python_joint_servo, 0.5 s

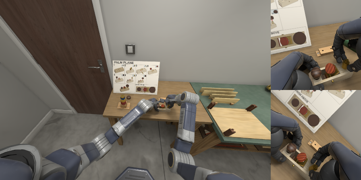R joints -9 29 18 91 4 -84 -20, 565 -203 61, -1 0 -100, 98 20 -1, 15, tips 15 32 124, 24 62 125, 6 62 125, -9 40 61, -21 39 56. L joints -10 33 -34 74 6 -55 61, 562 -122 28, 5 -53 -85, -100 -8 -1, 32, tips 15 -23 124, 24 -70 125, 7 -70 125, -10 -43 56, -22 -42 51. Torso joints 618. Base. Head 6 43. Camera 115 8 625, 73 8 -68, 11 -99 0
right.servo_j([-0.150, 0.513, 0.308, 1.586, 0.065, -1.473, -0.354])
right.gripper.move(0.015)
right.move_thumb(0.015, 0.032, 0.124)
right.move_index(0.024, 0.062, 0.125)
right.move_middle(0.006, 0.062, 0.125)
right.move_ring(-0.009, 0.040, 0.061)
right.move_little(-0.021, 0.039, 0.056)
left.servo_j([-0.176, 0.575, -0.593, 1.286, 0.113, -0.958, 1.068])
left.gripper.move(0.032)
left.move_thumb(0.015, -0.023, 0.124)
left.move_index(0.024, -0.070, 0.125)
left.move_middle(0.007, -0.070, 0.125)
left.move_ring(-0.010, -0.043, 0.056)
left.move_little(-0.022, -0.042, 0.051)
torso.move(0.618)
base.move(0.000, 0.000, 0.000)
head.move(0.106, 0.751)

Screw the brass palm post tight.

right.servo_j([0.087, 0.735, 0.234, 1.224, 0.491, -1.770, -1.225])
right.gripper.move(0.009)
right.move_thumb(0.015, 0.035, 0.124)
right.move_index(0.024, 0.059, 0.125)
right.move_middle(0.007, 0.058, 0.125)
right.move_ring(-0.009, 0.040, 0.066)
right.move_little(-0.022, 0.039, 0.060)
left.servo_j([-0.177, 0.573, -0.594, 1.283, 0.111, -0.957, 1.068])
left.gripper.move(0.017)
left.move_thumb(0.017, -0.056, 0.112)
left.move_index(0.022, -0.052, 0.120)
left.move_middle(0.006, -0.055, 0.120)
head.move(0.104, 0.751)
